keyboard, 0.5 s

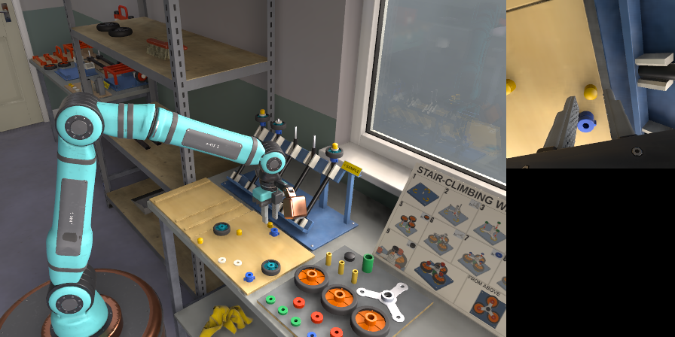R 40 876 1221, 0 100 0, 79 0 61, 31. Base. Camera 924, -1 49 87, 100 2 0

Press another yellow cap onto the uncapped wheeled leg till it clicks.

> f18
